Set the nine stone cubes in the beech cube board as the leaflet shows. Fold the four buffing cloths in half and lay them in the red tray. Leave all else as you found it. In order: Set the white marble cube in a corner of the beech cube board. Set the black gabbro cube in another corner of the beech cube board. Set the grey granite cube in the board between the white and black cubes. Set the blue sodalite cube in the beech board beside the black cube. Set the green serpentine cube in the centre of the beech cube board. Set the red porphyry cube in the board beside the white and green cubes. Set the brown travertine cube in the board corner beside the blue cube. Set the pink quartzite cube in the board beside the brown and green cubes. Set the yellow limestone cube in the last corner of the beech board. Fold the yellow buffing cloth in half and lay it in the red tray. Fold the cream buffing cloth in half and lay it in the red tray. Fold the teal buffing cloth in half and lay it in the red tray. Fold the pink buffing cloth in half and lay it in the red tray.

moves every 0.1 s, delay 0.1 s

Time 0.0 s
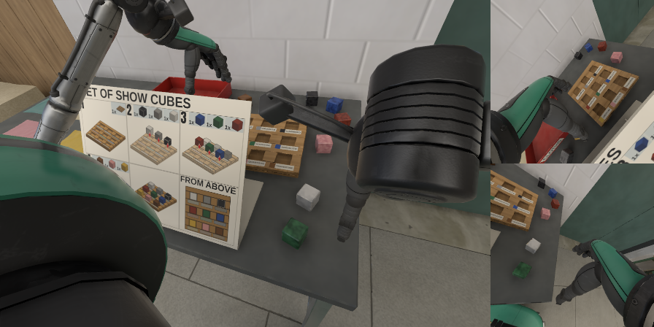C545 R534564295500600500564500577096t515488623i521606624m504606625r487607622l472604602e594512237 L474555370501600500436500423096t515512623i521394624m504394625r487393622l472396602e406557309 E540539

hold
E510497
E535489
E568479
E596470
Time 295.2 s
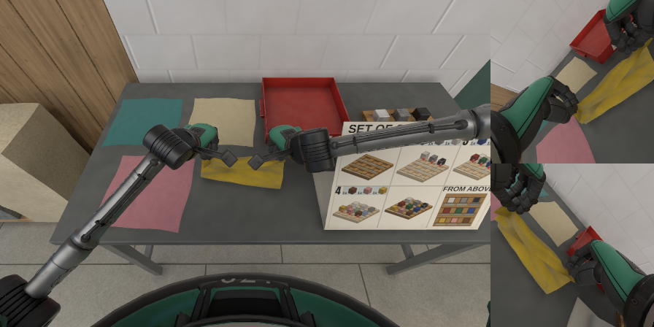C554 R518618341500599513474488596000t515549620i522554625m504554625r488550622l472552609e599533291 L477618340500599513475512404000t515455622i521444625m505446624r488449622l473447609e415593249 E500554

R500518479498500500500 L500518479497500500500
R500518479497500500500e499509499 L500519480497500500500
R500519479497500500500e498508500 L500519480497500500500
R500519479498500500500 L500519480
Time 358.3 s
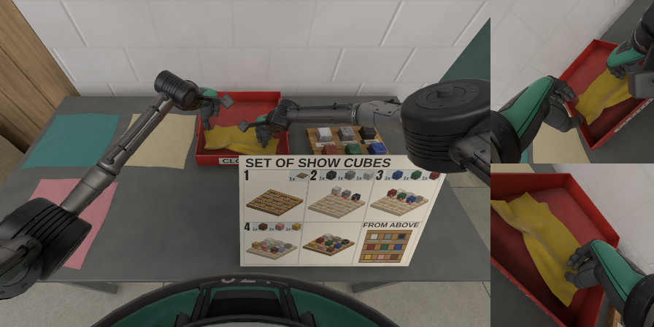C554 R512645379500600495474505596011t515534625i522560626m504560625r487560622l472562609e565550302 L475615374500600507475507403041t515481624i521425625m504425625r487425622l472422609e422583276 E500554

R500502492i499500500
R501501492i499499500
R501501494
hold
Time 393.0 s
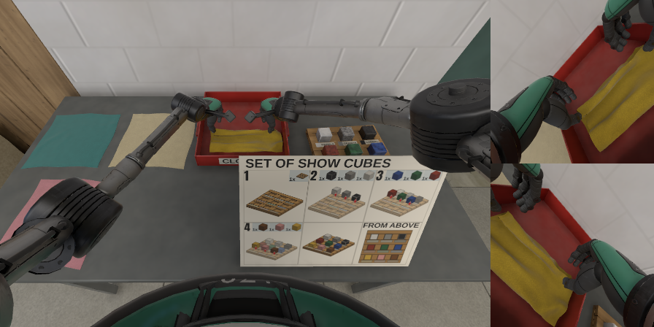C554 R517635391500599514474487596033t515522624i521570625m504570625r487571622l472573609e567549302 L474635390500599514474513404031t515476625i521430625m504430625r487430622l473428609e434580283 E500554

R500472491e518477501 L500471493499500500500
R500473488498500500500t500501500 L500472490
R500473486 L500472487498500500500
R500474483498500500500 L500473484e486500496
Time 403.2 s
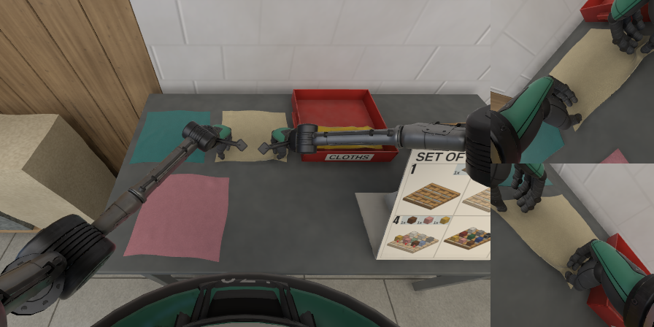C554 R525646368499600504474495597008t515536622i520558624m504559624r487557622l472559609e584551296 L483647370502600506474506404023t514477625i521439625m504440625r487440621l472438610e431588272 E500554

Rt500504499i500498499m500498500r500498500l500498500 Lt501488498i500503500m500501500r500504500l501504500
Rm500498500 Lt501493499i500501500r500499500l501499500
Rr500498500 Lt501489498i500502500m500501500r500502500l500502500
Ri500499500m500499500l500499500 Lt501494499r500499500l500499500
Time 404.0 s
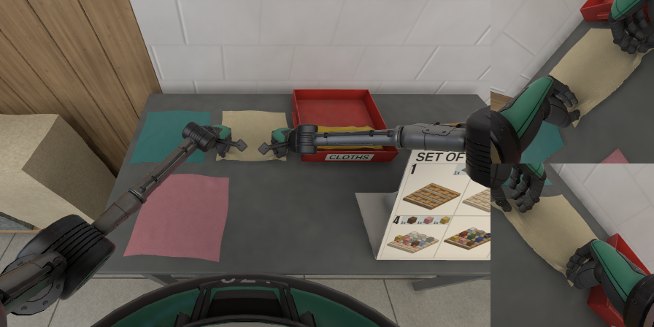C554 R525647368499600505474495597001t516540622i520556624m504556624r487554622l472556609e584551296 L483647370502600506474506404011t515469624i521443625m504442624r487444622l472442610e431588272 E500554

R501501501r500499500l500499500 Lt501496500
Rt499496502m500500501
Lt501495499
Rt499496501r500499500l501499500
Rm500499500r500498500l501498500 Lt501495499
Lt501494499
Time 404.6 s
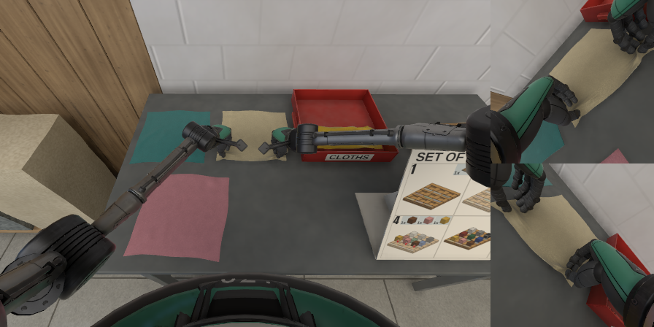C554 R525646368499600505475495597002t516539623i520557625m504556625r487553622l472555609e585551296 L483647370502600506474506404013t515468625i521440625m504440625r487439621l472437610e431588272 E500554

Rt499497501
Lt501494498
hold
Lt501494498
hold
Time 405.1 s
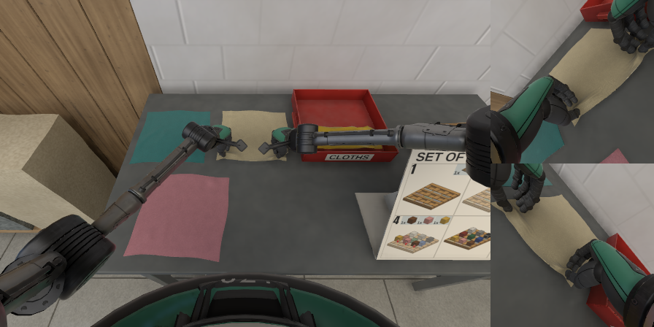C554 R525646368499600505475495597002t516538623i520557625m504555625r487551622l473553609e585551296 L483647370502600506474506404011t515466624i521440625m504440625r487439621l472437610e431588272 E500554

Rt499497501
Lt500498499
Lt500499500
Rt499499501i501499500m500499500 Lt500498500i500503500m500503500r500504500l500505500
Rt500503499i500496499m500498499 Lt499498501i500504500m500504500r500505500l500506500
Rt500504499 Li500504500m500505500r500505500l500507499
Rt500504498i500497499m500498499r500499500l500499500 Lt500497500i500505500m500505500r500505500l500507499
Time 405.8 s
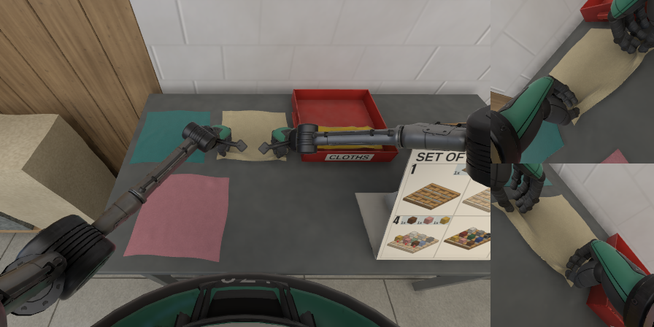C554 R525646368499600505475495597001t516539623i521555625m504554625r487551622l473553609e585551296 L483647370502600506474507404007t515464624i521442625m504442625r487442622l472441610e431588272 E500554

Rt500504499 Lt500495500i500505500m500505500r500505500l500506500
Li500505500m500505500r500505500l501505500
Lt500499500i500506500m500505500r500505500l501504500
Li500506499m500505500r500505500
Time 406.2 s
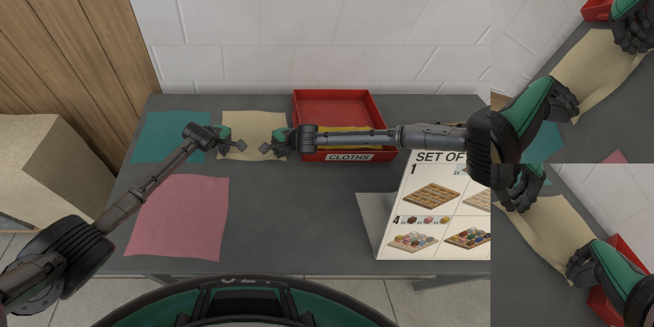C554 R525646368499600505475495597000t516540623i521555624m504554625r487550622l473552609e585551296 L483647370502600506474507404001t515463625i521446626m504448625r487448622l472448609e431588272 E500554

Lt500494499i500503499m500500499
Lt500488497i500504498m500501499
L499503500500500500500t501485496i499505498m500501499
hold
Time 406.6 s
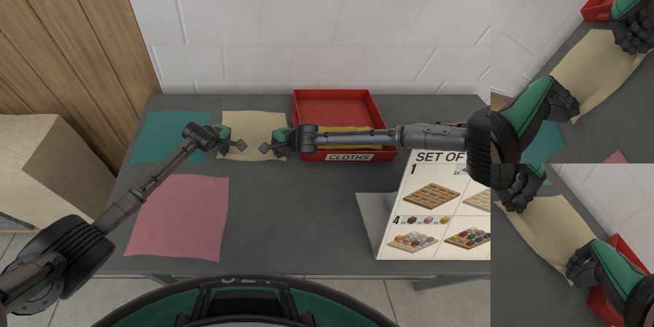C554 R525646368499600505475495597000t516540623i521555624m504554625r487550622l473552609e585551296 L483647370502600507474507404000t515463625i521451625m504451625r487453622l473451609e431588272 E500554

Lt501488496m500503499
Li500503499
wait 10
R500501501 L498501500
R500500501 L498500500
R500499501 L499500501
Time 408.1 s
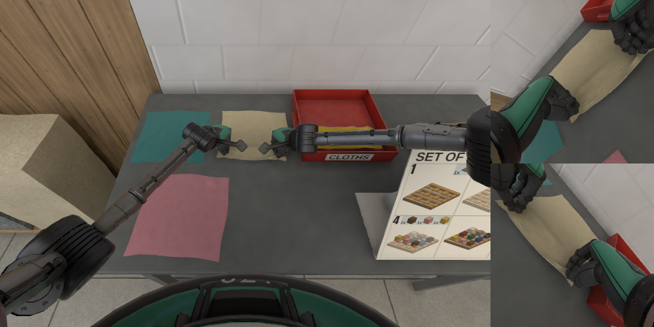C554 R525646368499600504475495597000t516540623i521555624m504554625r487550622l473552609e584551296 L483647370502600507473507404000t514460625i521452625m503451625r487453622l473451609e431588272 E500554

R500498501 L499499501
R500497501e499495503 L499497500
R500496501m500498500e499495503 L500496500
R499495500 L500496500
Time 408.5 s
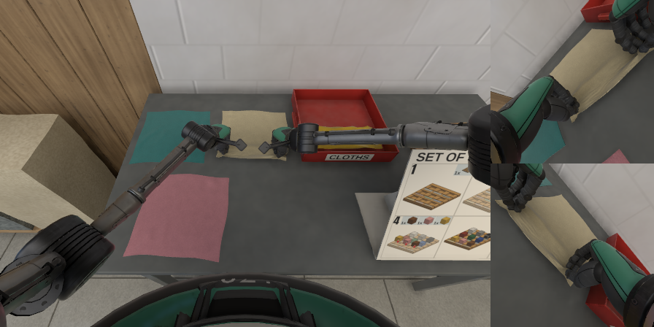C554 R525646368499600504475495597000t516540623i521555624m504553625r487550622l473552609e585550296 L483646370502600507474507404000t514459624i521452625m503450625r487453622l473451609e431588271 E500554

R500494500 L500494500
R500493500i500497499 L500493500
R500492500 L501492500
hold
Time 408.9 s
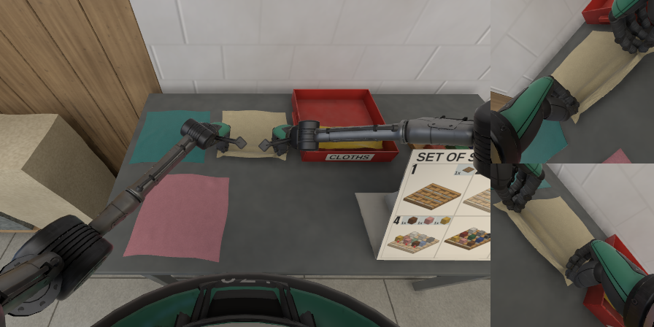C554 R525643368499600505475495597000t516540623i521555624m504553625r487550622l473552609e585548296 L483644370502600507474507404000t514459624i521451625m503450625r487453622l473451609e430588271 E500554

L500498500
hold
hold
hold
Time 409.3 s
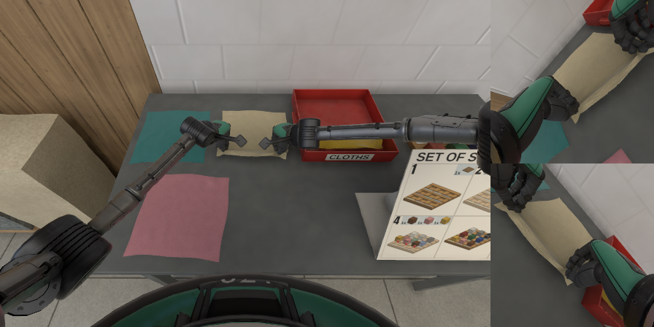C554 R525642368499600505474495597000t516540623i521555624m504553625r487550622l473552609e586547296 L483643370502600507474507404000t514459624i521451625m503450625r487453622l473451609e430588272 E500554

hold
R500499499
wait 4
R500499499
hold
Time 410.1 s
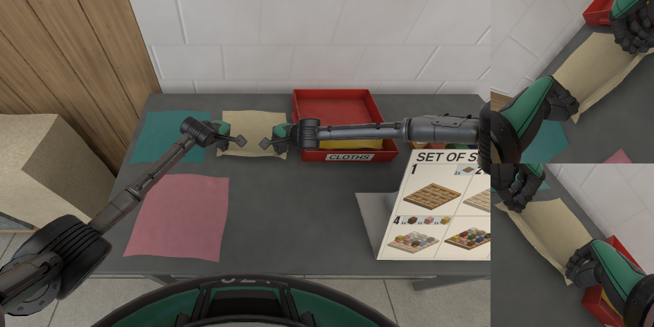C554 R525642368499600505474495597000t516540623i521555624m504553625r487550622l473552609e586547296 L483643370502600507474507404000t514459624i521451625m503450625r487453622l473451609e430588271 E500554

hold
R500500500
R500497501 L500496499
R500490501 L500489499
R500482501 L500482499
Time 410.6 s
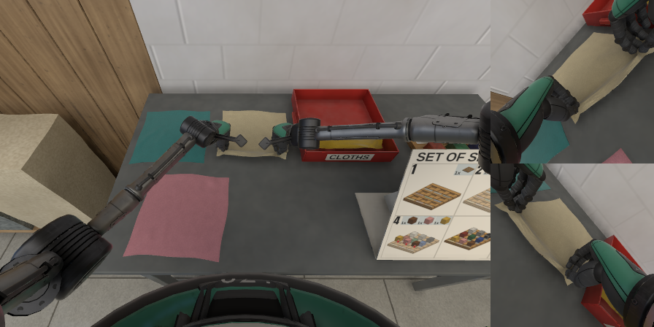C554 R525641368499600505474495597000t516540623i521555624m504553625r487550622l473552609e586547296 L483642370502600507474507404000t514459624i521451625m503450625r487453622l473451609e430588271 E500554

R500475502501500499500 L500475498500500501500
R499471502 L500471498
R500471502501500499500e507482500 L500470499501499501500
R500471501502500500500e507482500 L500470500501499501500
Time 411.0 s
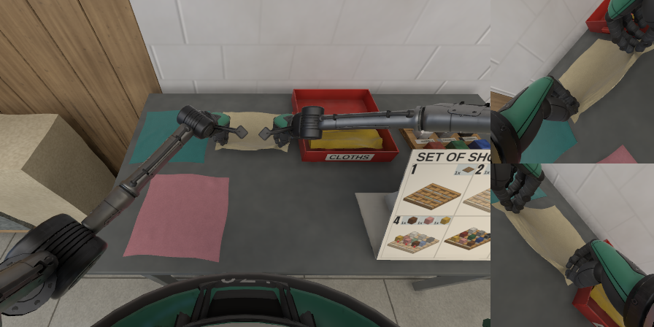C554 R525633369500600506474495597000t516540623i521555624m504553625r487550622l473552609e589542296 L483634369501600507474507404000t514459624i521451625m503450625r487453622l473451609e428587272 E500554

R499471501503500500500 L500470500502500501500
R500472500503500500500 L500471499503500500500
R500471500504499500500 L500470499504500500500e493495503
R500471500504500500500 L500470500504500500500
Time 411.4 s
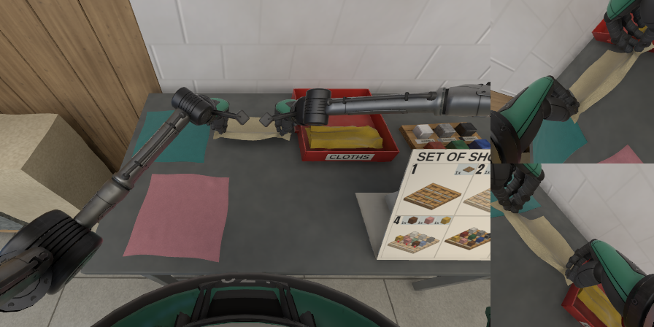C555 R525620369500600509474491596000t516540623i521555624m504553625r487550622l473552609e593535295 L483621369500600509474509404000t514459624i521451625m503450625r487453622l473451609e426586273 E500554

R499471500504500500500 L500470500503500500500
R500471500504500500500 L500471500503500500500
R500471500504500500500e508487495 L500471501504500500500
R500471501504500500500e506486496 L500471501504500500500
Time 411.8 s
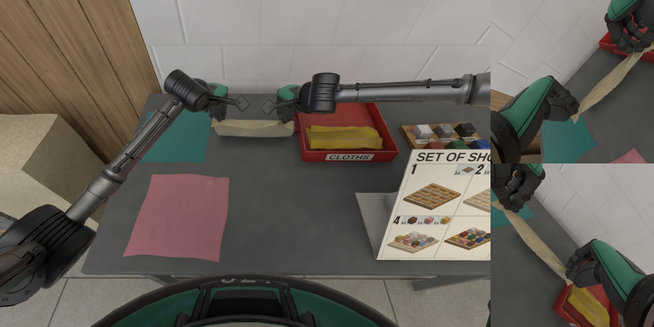C554 R525606369500599516474484595000t516540623i521555624m504553625r487550622l473552609e597531292 L483606369500599516474515405000t514459624i521451625m503450625r487453622l473451609e424584275 E500554

R499471501504500500500e504488497 L500471501505500500500
R500471502504500500500e505489496 L500471501505500500500
R500472501504500500500e506490495 L500471501504500500500
R500471502504500500500e506490495 L500471502504500500500
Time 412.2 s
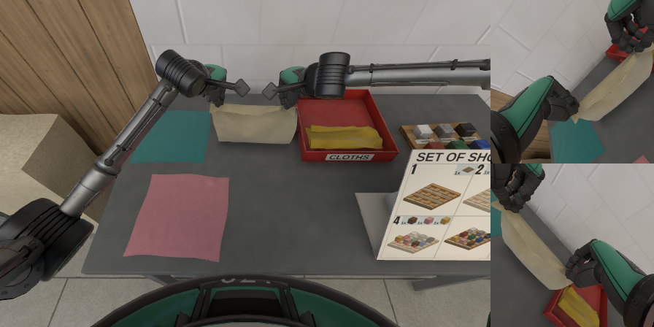C554 R525593370500597523474478594000t516540623i521555624m504553625r487550622l473552609e599525291 L483594370500597523474522406000t514459624i521451625m503450625r487453622l473451609e423583277 E500554

R500471503505500500500e504490496 L500470502505500500500
R499473502505500500500 L500472502505500501500
R499470503505500500500 L500469503505500500500
R500475503503500500500 L500475502504500500500
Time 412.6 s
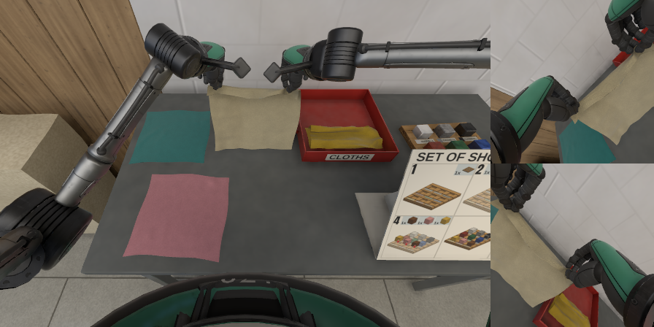C554 R525581371500595530474471592000t516540623i521555624m504553625r487550622l473552609e601521289 L483581371500595530474529408000t513459624i521451625m503450625r487453622l473451609e423580280 E500554

R500480503503500500500 L500480502503500500500
R500488501 L500488501502500500500
L500495501
R500499500
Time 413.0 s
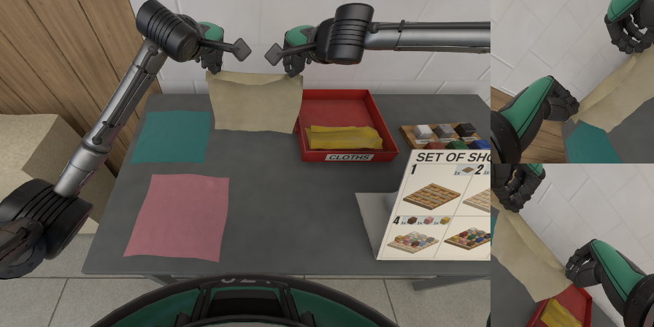C554 R525572372500594534474467591000t516540623i521555624m504553625r487550622l473552609e602519288 L483572372500594534474533409000t513459624i521451625m503450626r487453622l473451609e424578282 E500554

hold
hold
hold
hold
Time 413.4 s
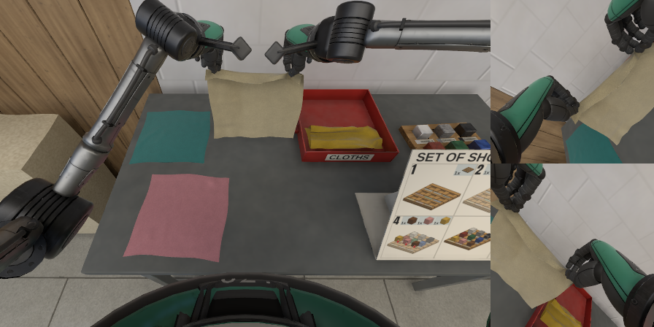C554 R525572372500594534474468591000t516540623i521555624m504553625r487550622l473552609e602519288 L483572372500594534474533409000t513459624i521451625m503450626r487453622l473451609e424578282 E500554

hold
L499500499
hold
hold
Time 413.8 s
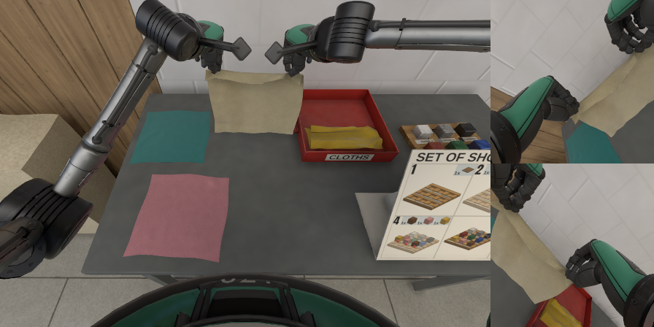C554 R525572372500594534474468591000t516540623i521555624m504553625r487550622l473552609e602519288 L483572372500594534474533409000t513459624i521451625m503450626r487453622l473451609e424578282 E500554

L500500500
hold
hold
hold
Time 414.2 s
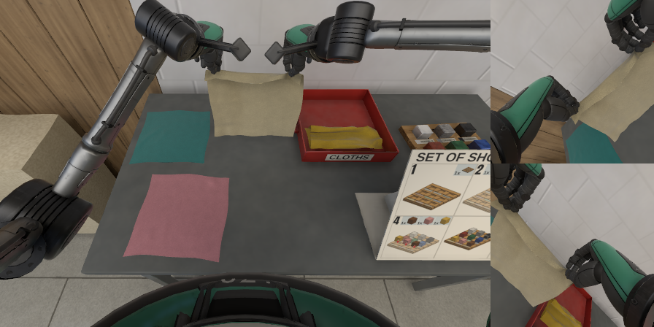C554 R525572372500594534474468591000t516540623i521555624m504553625r487550622l473552609e602519288 L483572372500594534474533409000t513459624i521451625m503450626r487453622l473451609e424578282 E500554

hold
hold
hold
hold
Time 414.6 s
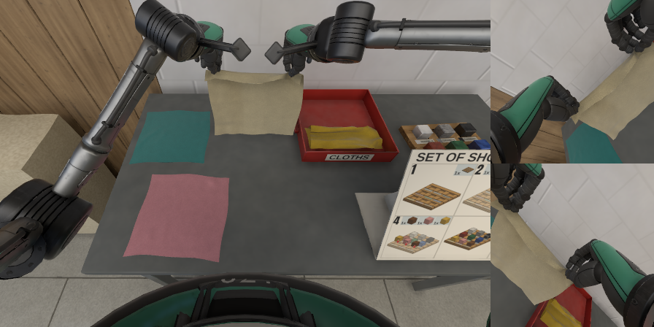C554 R525572372500594534474468591000t516540623i521555624m504553625r487550622l473552609e602519288 L483572372500594534474533409000t513459624i521451625m503450626r487453622l473451609e424578282 E500554

hold
hold
hold
hold
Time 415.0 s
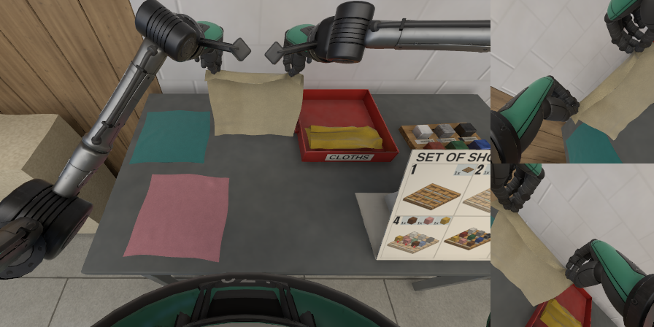C554 R525572372500594534474468591000t516540623i521555624m504553625r487550622l473552609e602519288 L483572372500594534474533409000t513459624i521451625m503450626r487453622l473451609e424578282 E500554

hold
hold
hold
hold
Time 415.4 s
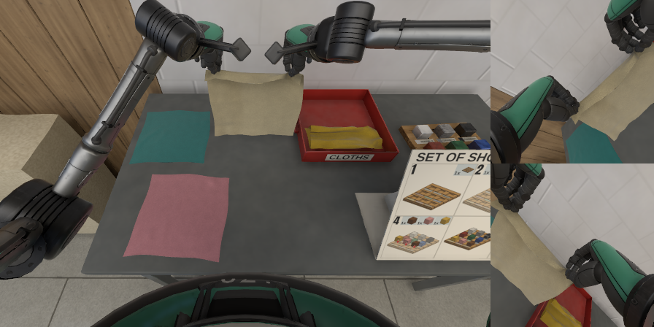C554 R525572372500594534474468591000t516540623i521555624m504553625r487550622l473552609e602519288 L483572372500594534474533409000t513459624i521451625m503450626r487453622l473451609e424578282 E500554

hold
hold
hold
hold
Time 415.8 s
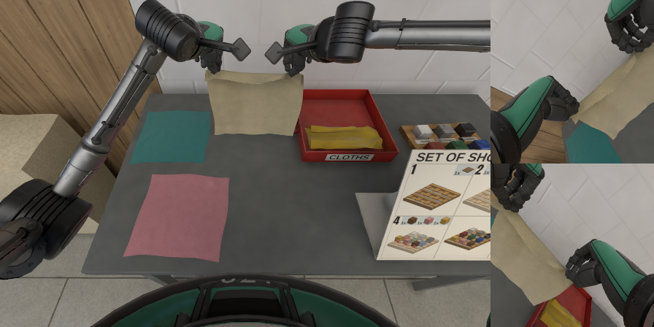C554 R525572372500594534474468591000t516540623i521555624m504553625r487550622l473552609e602519288 L483572372500594534474533409000t513459624i521451625m503450626r487453622l473451609e424578282 E500554

hold
hold
hold
B500497500
B501490500
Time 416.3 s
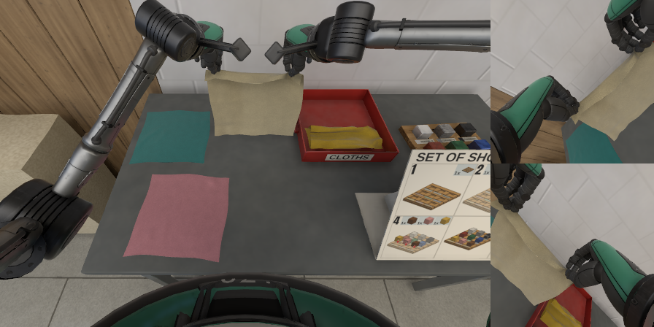C554 R525572372500594534474468591000t516540623i521555624m504553625r487550622l473552609e602519288 L483572372500594534474533409000t513459624i521451625m503450626r487453622l473451609e424578282 E500554

B501481500
B501472500
B501464500
B502457500
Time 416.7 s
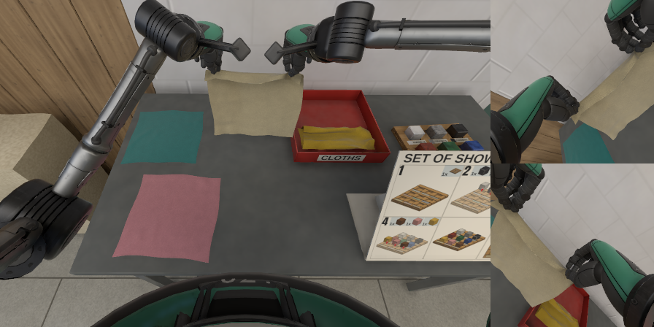C554 R525572372501594534474468591000t516540623i521555624m504553625r487550622l473552609e601519288 L483572372500594534475533409000t513459624i521451625m503450626r487453622l473451609e423578282 E500554

B503452500
B503448500
B502446500
B502444500
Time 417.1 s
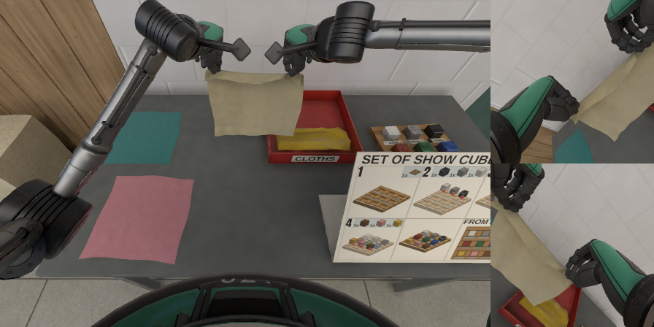C554 R525572372500594534474468591000t516540623i521555624m504553625r487550622l473552609e603519288 L483572372500594534474533409000t513459624i521451625m503450626r487453622l473451609e424578282 E500554

B503443500
B503444500
B502447500
B502452500
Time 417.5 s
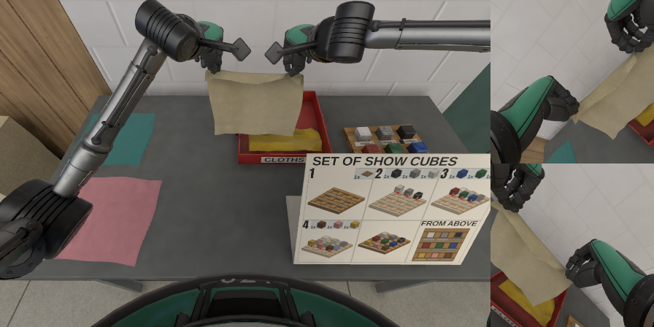C554 R525572372500594534474467591000t516540623i521555624m504553625r487550622l473552609e602519288 L483572372500594534474533409000t513459624i521451625m503450626r487453622l473451609e423578282 E500554

B502457500
B502464500
B502471500
B501479500
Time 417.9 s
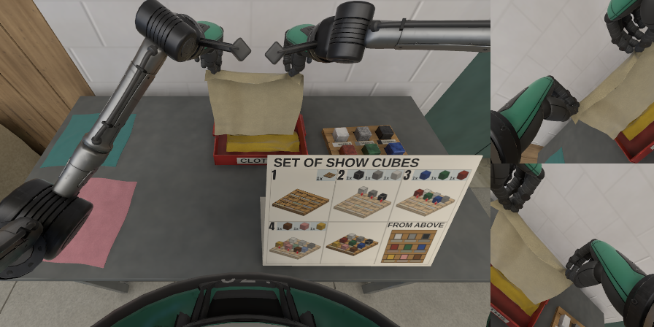C554 R525572372500594534474467591000t516540623i521555624m504553625r487550622l473552609e602519288 L483572372500594534474533409000t513459624i521451625m503450626r487453622l473451609e423578282 E500554

B500488500
hold
hold
hold
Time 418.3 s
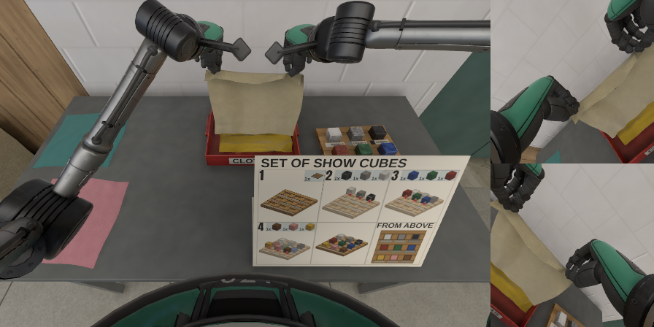C554 R525572372500594534474467591000t516540623i521555624m504553625r487550622l473552609e602519288 L483572372500594534474533409000t513459624i521451625m503450626r487453622l473451609e423578282 E500554

hold
hold
hold
hold
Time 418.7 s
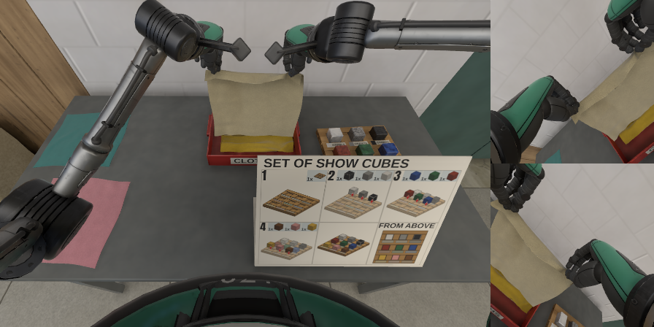C554 R525572372500594534474468591000t516540623i521555624m504553625r487550622l473552609e603519288 L483572372500594534474533409000t513459624i521451625m503450626r487453622l473451609e424578282 E500554

hold
hold
hold
hold
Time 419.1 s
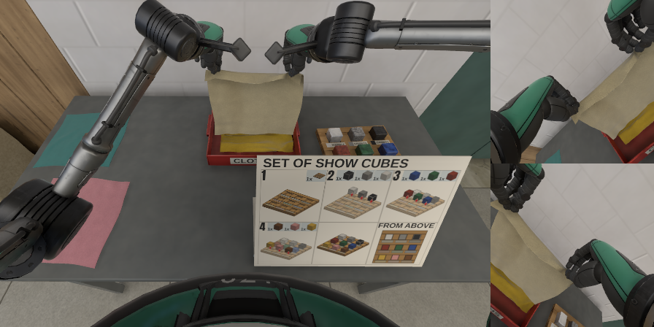C554 R525572372500594534474468591000t516540623i521555624m504553625r487550622l473552609e603519288 L483572372500594534474533409000t513459624i521451625m503450626r487453622l473451609e424578282 E500554

hold
hold
hold
hold
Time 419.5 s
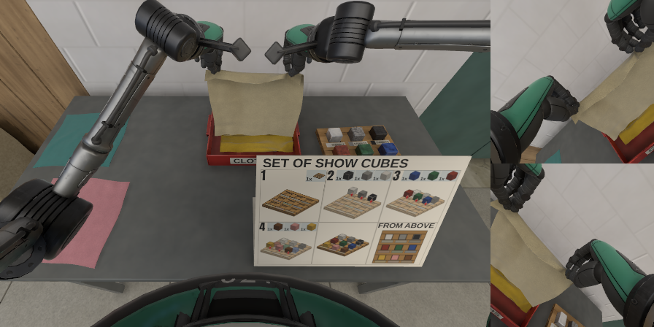C554 R525572372500594534474468591000t516540623i521555624m504553625r487550622l473552609e602519288 L483572372500594534474533409000t513459624i521451625m503450626r487453622l473451609e423578282 E500554

hold
hold
hold
hold
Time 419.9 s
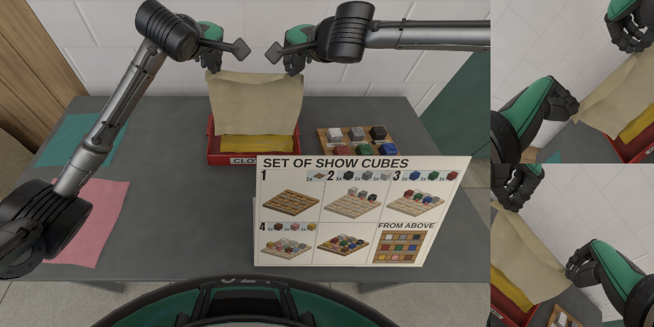C554 R525572372500594534474468591000t516540623i521555624m504553625r487550622l473552609e602519288 L483572372500594534474533409000t513459624i521451625m503450626r487453622l473451609e424578282 E500554

hold
hold
R500507500 L500507500
R500514500499500500500 L500514501499500500500
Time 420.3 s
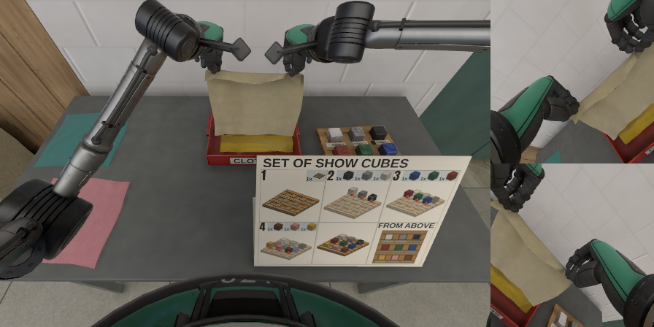C554 R525572372500594534474467591000t516540623i521555624m504553625r487550622l473552609e602519288 L483572372500594534474533409000t513459624i521451625m503450626r487453622l473451609e424578282 E500554

R500520501 L500520502498500500500
R500523503499500500500 L501523503498500500500
R500524504498500500500 L501524505498500500500
R500522506 L501522507
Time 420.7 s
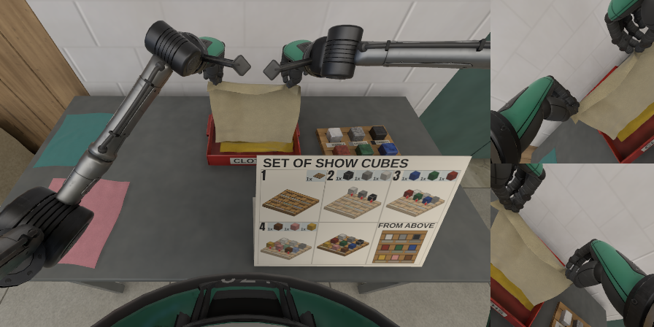C554 R525582373500595532474469592000t516540623i521555624m504553625r487550622l473552609e601523289 L483582373500595532474531408000t513459624i521451625m503450626r487453622l473451609e424580280 E500554

R500520511e493506506 L501520511
R500518516 L500518516
R501516520 L500516520
R501514521 L500514521
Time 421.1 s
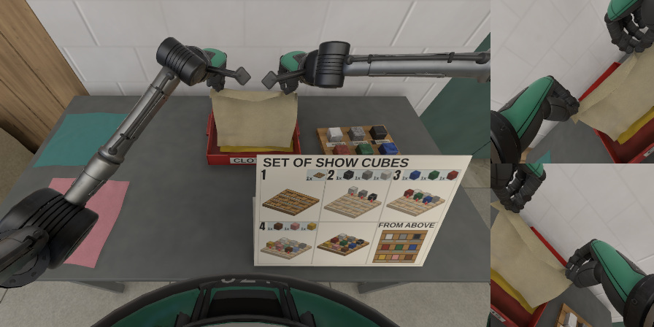C554 R525590379500595531474470592000t516540623i521555624m504553625r487550622l473552609e598526292 L483590379500595531474530408000t513459624i521451625m503450626r487453622l473451609e425581280 E500554

R500514521 L500514520
R500514520 L500515519
R500516518501500500500 L500516518501500500500
R500516517502500500500 L500516518502500500500
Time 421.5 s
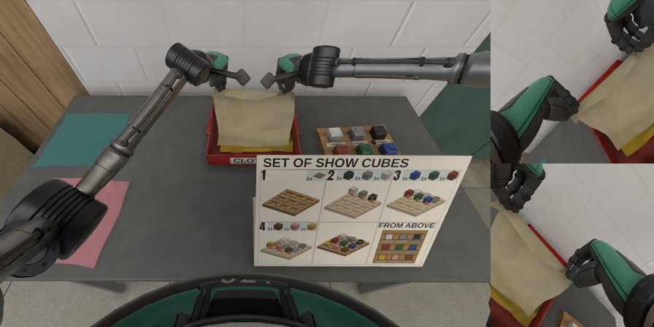C555 R525596387500595531474470592000t516540623i521555624m504553625r487550622l473552609e592530296 L483596387500595531474530408000t513459624i521451625m503450626r487453622l473451609e429579283 E500554

R500518516502500500500e486510507 L500518517
R500518517502500500500 L500518517502500500500
R500518517503500500500 L500518516503500500500
R500518516503500500500 L500519516503500500500
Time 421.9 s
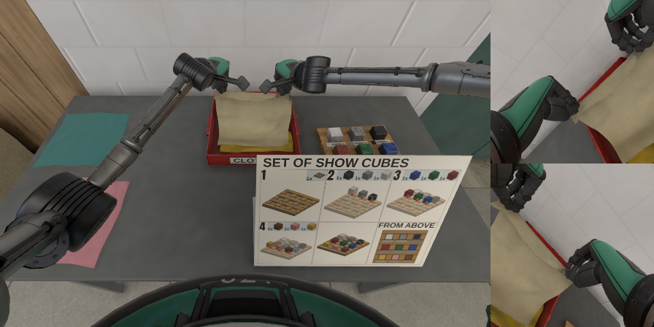C554 R525605396500594533474468591000t516540623i521555624m504553625r487550622l473552609e586534299 L483605396500594533474532409000t513459624i521451625m503450626r487453622l473451609e432578285 E500554

R500519517503500500500 L500520517503500500500
R499519518504500500500 L500519518503500500500
R499519516504500500500 L500520516504500500500
R500520513504500500500 L500521513
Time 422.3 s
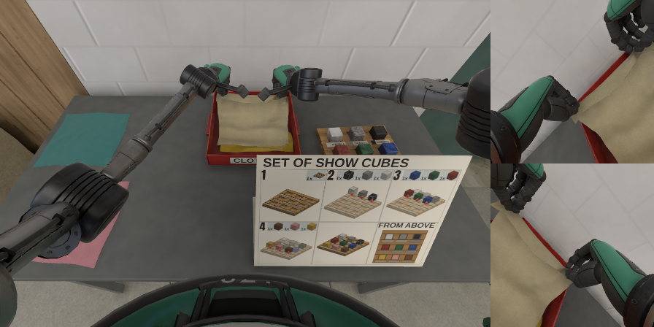C554 R525612403500593537474464590000t516540623i521555624m504553625r487550622l473552609e579542301 L483612403500593537474535410000t513459624i521451625m503450625r487453622l473451609e437576288 E500554

R500522508502500500500 L500522507
R500522503500500500500 L500521502
R500517500499500500500 L501517500499500500500
R500512499499500500500 L500512500
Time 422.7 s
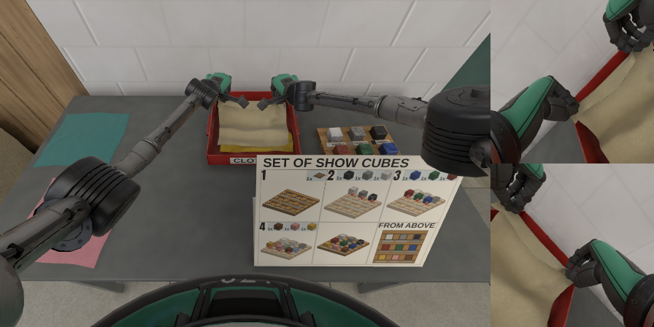C555 R525622407500592539474462589000t516540623i521555624m504553625r487550622l473552609e571550300 L483622406500592539474537411000t513459624i521451625m503450625r487453622l473451609e442574289 E500554

R500505500499500500500 L500506500499500500500
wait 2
L500500499
hold
R500500500
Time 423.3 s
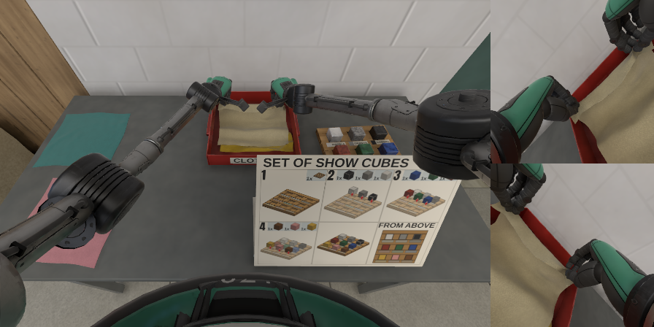C554 R525625407500593538474464590000t516540623i521555624m504553625r487550622l473552609e569552300 L483625407500593537474536410000t513459624i521451625m503450625r487453622l473451609e444573290 E500554

hold
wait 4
R501503495497500500500e501494501 L501502495497500499500
R502507489494500500500e503491502 L501506490494500499500
R502508484492500500500e506489502 L501508484492500500500
